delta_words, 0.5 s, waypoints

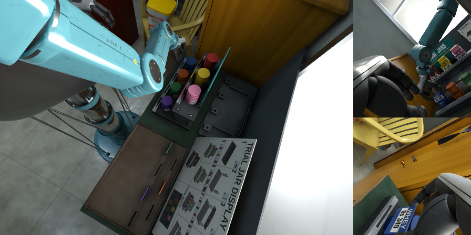R 71 621 556, 30 94 -16, 46 0 89, 33, tips 15 13 124, 15 78 125, 6 43 66. L -249 499 592, 65 75 -15, -73 67 17, 22, tips 15 -28 125, 21 -65 125, 4 -65 126. Base. Camera 1578, 7 93 36, 100 -7 0

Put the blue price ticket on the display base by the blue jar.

R right 7 down 23 away 11 tipaway 0 close 15t500506499i501495500m500500500 L right 0t500500500i500501500 B500500500
